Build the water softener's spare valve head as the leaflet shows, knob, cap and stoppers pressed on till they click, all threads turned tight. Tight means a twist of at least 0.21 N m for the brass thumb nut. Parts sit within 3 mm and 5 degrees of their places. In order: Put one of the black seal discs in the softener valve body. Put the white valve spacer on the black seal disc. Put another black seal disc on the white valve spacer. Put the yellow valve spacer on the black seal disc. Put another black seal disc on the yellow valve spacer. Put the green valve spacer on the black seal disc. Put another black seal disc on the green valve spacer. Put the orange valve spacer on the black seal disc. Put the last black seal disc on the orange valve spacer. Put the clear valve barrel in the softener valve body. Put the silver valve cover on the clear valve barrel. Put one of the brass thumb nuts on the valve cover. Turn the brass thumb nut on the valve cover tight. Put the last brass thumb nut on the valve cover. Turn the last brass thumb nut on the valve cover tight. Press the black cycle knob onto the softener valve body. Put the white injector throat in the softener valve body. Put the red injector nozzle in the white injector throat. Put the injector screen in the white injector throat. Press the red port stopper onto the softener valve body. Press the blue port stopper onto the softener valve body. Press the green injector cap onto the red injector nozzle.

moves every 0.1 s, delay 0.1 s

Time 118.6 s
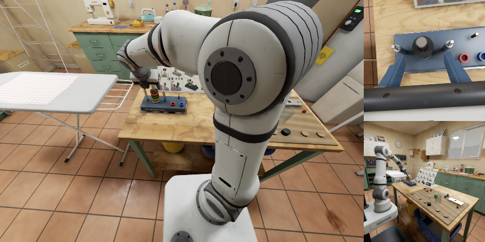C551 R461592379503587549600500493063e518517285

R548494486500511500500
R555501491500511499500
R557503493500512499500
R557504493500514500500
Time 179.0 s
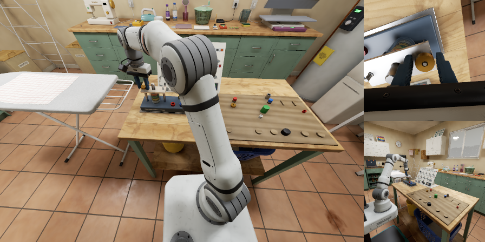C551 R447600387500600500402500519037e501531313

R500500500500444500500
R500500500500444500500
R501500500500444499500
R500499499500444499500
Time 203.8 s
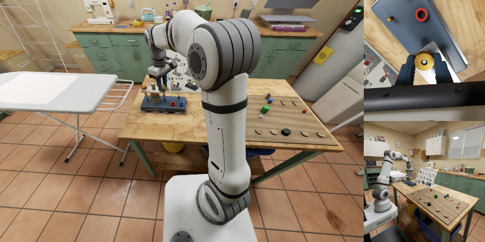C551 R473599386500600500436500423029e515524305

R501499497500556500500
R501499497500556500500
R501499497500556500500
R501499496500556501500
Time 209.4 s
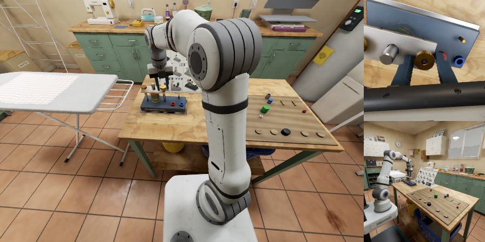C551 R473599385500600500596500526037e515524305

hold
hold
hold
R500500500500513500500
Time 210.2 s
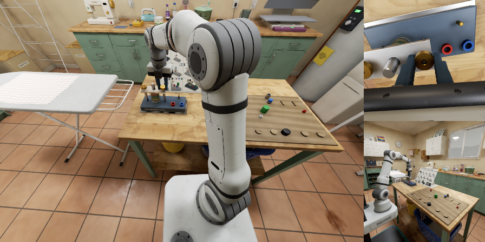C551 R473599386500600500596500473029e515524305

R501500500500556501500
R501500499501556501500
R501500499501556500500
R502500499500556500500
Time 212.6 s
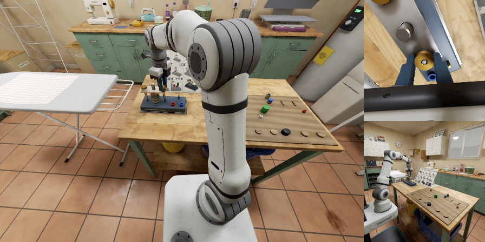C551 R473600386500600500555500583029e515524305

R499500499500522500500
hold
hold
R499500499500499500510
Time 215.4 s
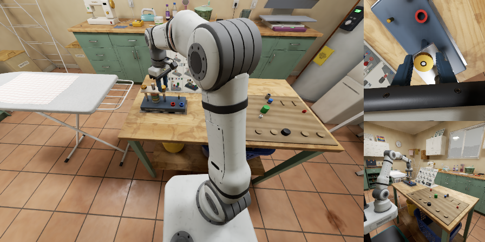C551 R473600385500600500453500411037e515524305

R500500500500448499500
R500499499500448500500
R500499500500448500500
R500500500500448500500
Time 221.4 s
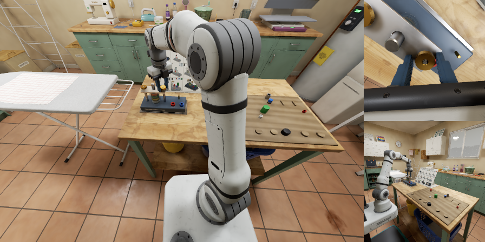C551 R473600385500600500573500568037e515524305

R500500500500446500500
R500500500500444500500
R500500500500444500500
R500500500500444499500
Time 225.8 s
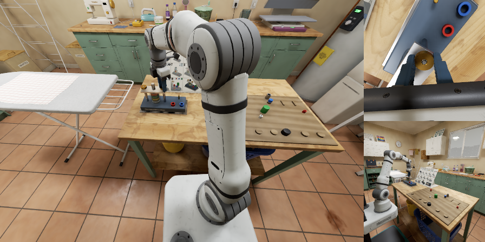C551 R473600386500600500548500412028e515524305

R502500499500550500500
R502500498500551500500
R502500498500551500500
R501500498500551500500
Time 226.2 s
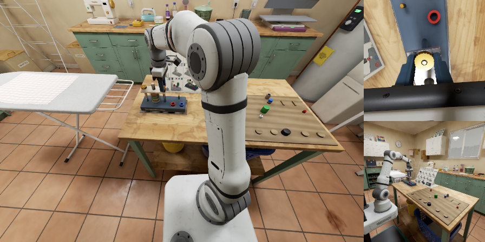C551 R473600386500600500475500403028e515524305

R501500498500551501500
R500500498500551501500
R500500498500548500500
R499500499500531500500
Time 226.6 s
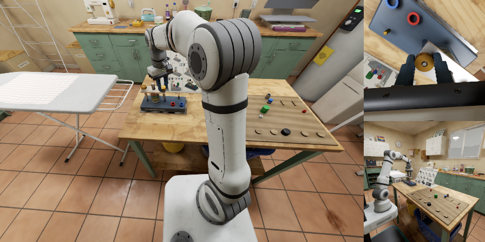C551 R473600386500600500417500445029e515524305

hold
hold
R500500499500502500500
hold
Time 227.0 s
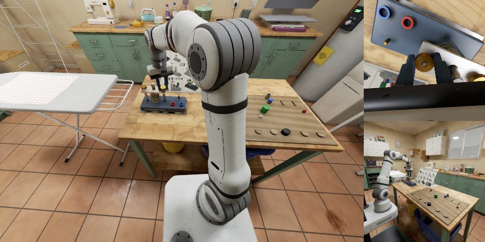C551 R473600386500600500408500460029e515524305

hold
R500500499500501500515
hold
hold
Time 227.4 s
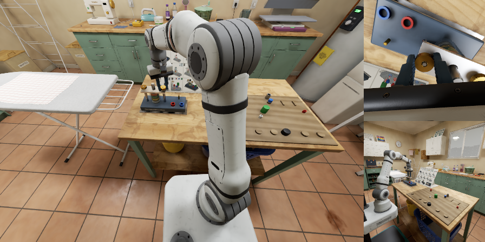C551 R473600385500600500408500461029e515524305

R500500500
hold
hold
R500498500
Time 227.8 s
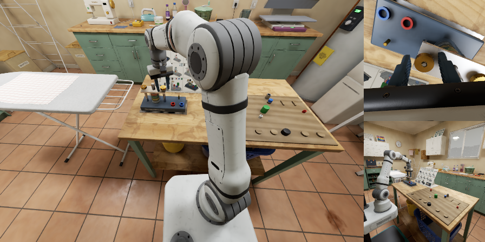C551 R473600385500600500408500461044e515524305

R500488500
R502478499500499500500
R514474495499497500500
R528478490497494499500
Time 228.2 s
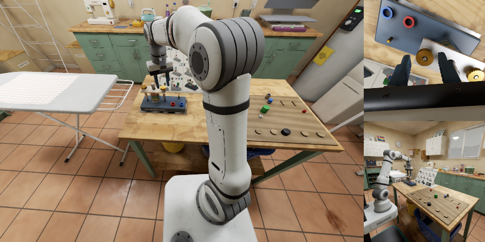C551 R473595385500600500408500461044e515523304

R541490486496491498500
R547503483496490497500
R551508483496489497500
R552509482496489497500
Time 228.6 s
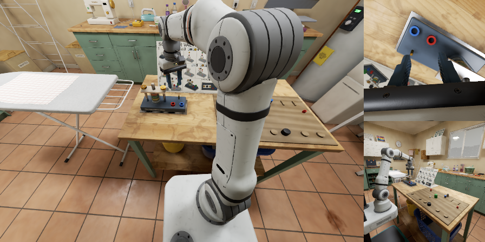C551 R492591379503600495414500448044e522520297

R552509482496488496500
R552509482496487495500
R552509483496487495500
R552509483496487496500
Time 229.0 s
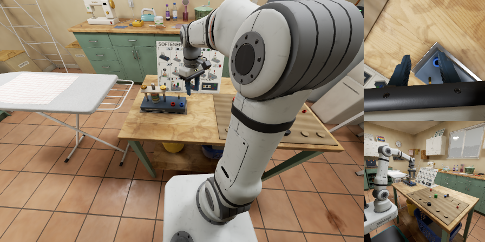C551 R514595371509599491425501434044e529517290

R552509483496488496500
R552509483496488495500
R552509484496488495500
R552509484497488496500
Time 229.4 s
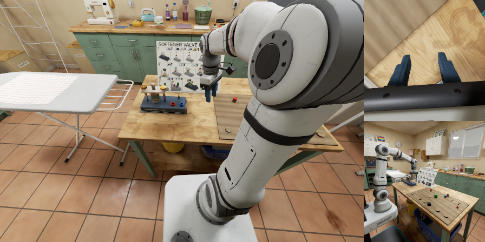C551 R536599364517598487439500421044e533516284

R553509483497488495500
R553509483497488495500
R553509484498488495500
R553508484498488494500
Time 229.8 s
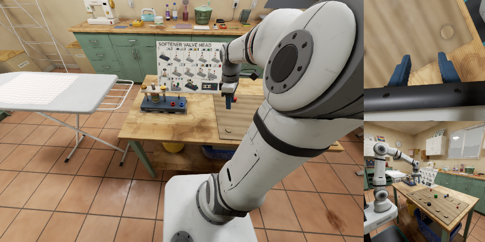C551 R559604357524596487454500411044e535515279

R552508484498488494500
R553509485499488494500
R553509485499488494500
R553508484498487494500
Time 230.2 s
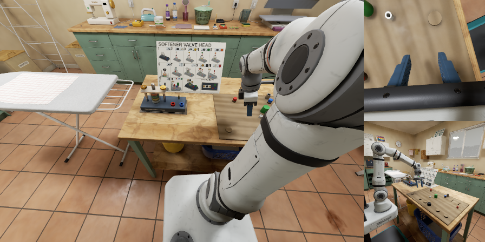C551 R581608350533594490470501405044e537515275

R552508485498486494500
R552508485498485493500
R552508485499487493500
R552509485500489495500
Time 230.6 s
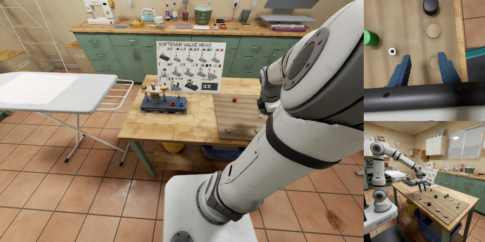C551 R601611344541591495488500401044e538515275

R551509486500490495500
R548508487500491495500
R538506489500492496500
R527504492500494497500
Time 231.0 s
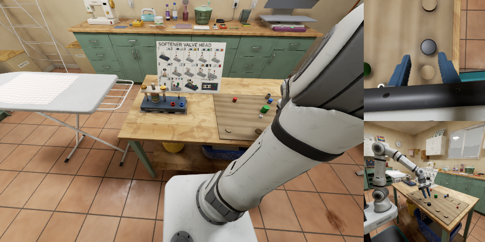C551 R624615337548588502504500400044e543515277

R514502497
R505500500
hold
hold
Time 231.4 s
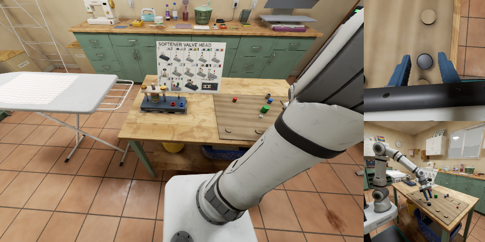C551 R630616336549587504508500400044e545515278

R500508501
R501517501
R501523501
R500525500
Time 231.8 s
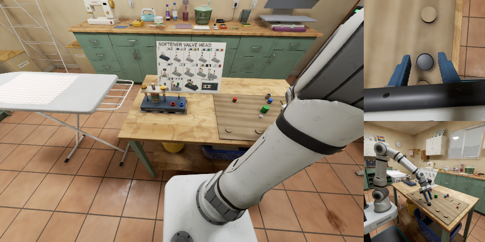C551 R630621336549587504508500400044e547516280

R500522500
R500517500
R500509500
hold
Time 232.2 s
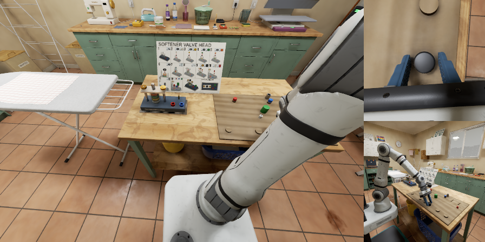C551 R630629336549587504508500400044e551517284

hold
hold
R500500500500500500460
R500500500500500500460
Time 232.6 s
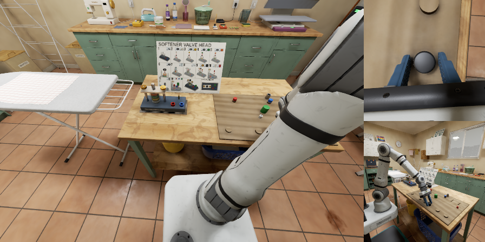C551 R630629336549587504508500400044e552517284

R500500500500500500460
R500500500500500500464
hold
hold
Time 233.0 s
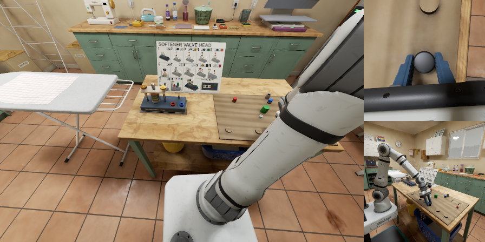C551 R630629336549587504508500400033e552517284

R499494500
R498483500
R488476503500497500500
R472477509500493500500
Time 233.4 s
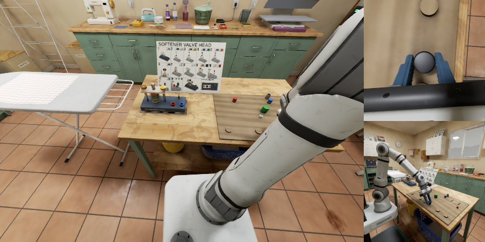C551 R629625336549587504509500400033e550517283

R458482514500490500500
R451486516500489500500
R449488517500489500500
R449489517500488501500
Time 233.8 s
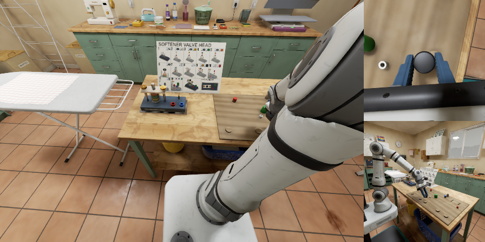C551 R611617342549586511523499403033e539515274

R449489517500487501500
R448489517500486501500
R448489517500486501500
R448489517500487501500
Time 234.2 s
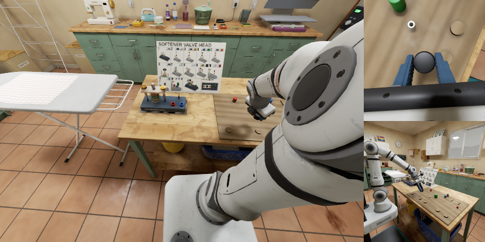C551 R589612349546587520541499409033e533514264

R448489517500488501500
R448489517501487501500
R448489517500487501500
R448488516500487501500
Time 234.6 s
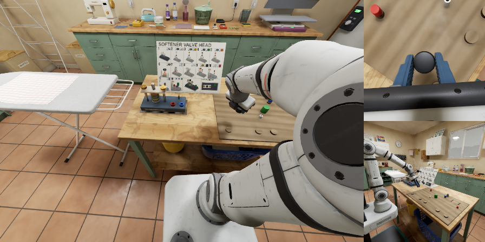C551 R567607356541586529558500418033e533515258

R447489517500487501500
R447489517500488501500
R447489517500488501500
R448489517500487501500
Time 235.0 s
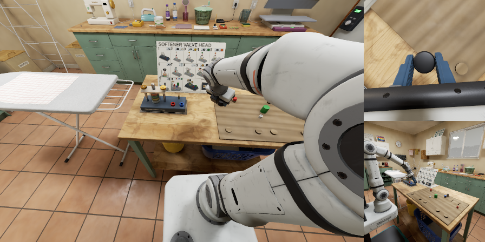C551 R544602363535587535571499430033e535515257

R448488517500487501500
R447489517500487501500
R447489517500487500500
R447489516500488500500
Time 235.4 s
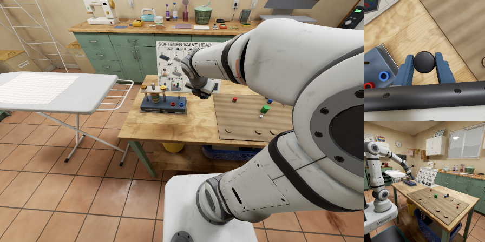C551 R522597370528587541583500445033e536514263

R447489516500488501500
R447489517500487501500
R448489517500486501500
R447489516500484500500
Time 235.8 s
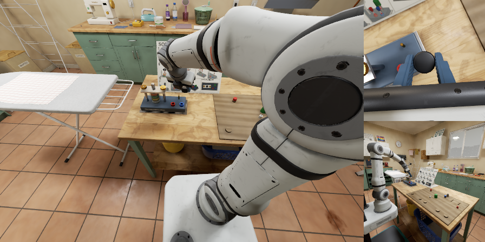C551 R500592376520587545592499461033e532514271

R447488516501485500500
R447489516501488501500
R449490516500490501500
R451489515500490500500
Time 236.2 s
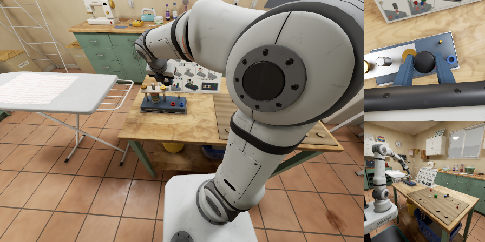C551 R477587383510587549598500480033e525515280

R458491513500491500500
R469493509500493501500
R482496505500496501500
R492498502
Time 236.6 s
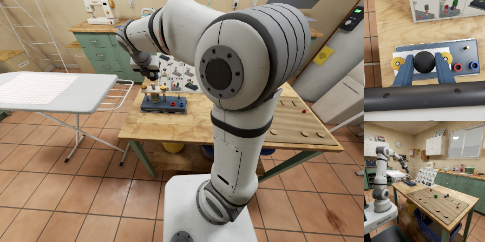C551 R461584388504587549600500492033e517518288

R497499501500499500500
hold
hold
hold
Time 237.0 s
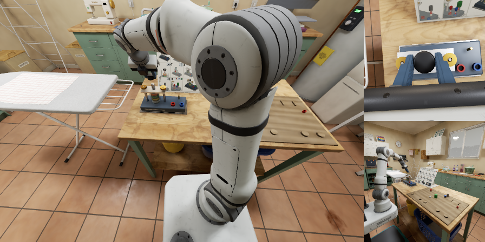C551 R460583388504587549600500493033e516518289

R501509501
R501517501
R500518500
R500514499
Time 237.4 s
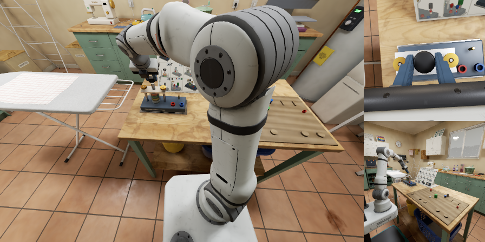C551 R460588388504587549600500493033e516518289

R500511499
R500509500
R500509500
R500510500
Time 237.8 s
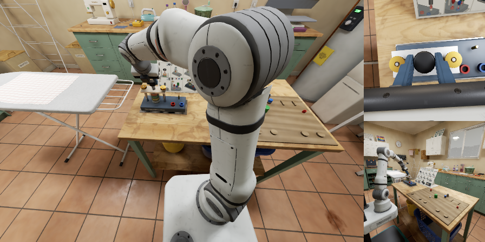C551 R460593388504587549600500493033e515519290

R500509500
R500508500
R500512500
R500514500
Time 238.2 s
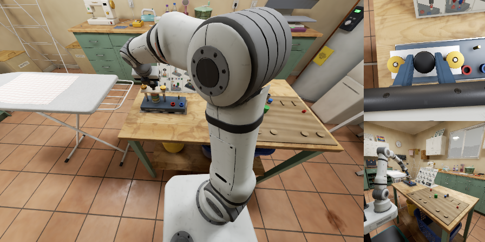C551 R460595388503586550600500493033e515519291

R500514500
hold
hold
R500510500
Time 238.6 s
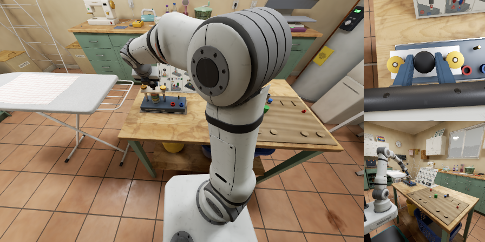C551 R460595389503586551600500493033e515519291

R500506500
R500502500
R500498500499500500500
hold
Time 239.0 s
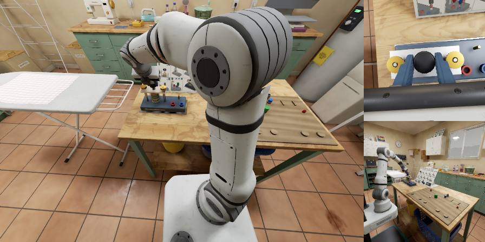C551 R460594388504586550600500493033e515519290

hold
R500497500499500500510
R500497500499500500507
hold
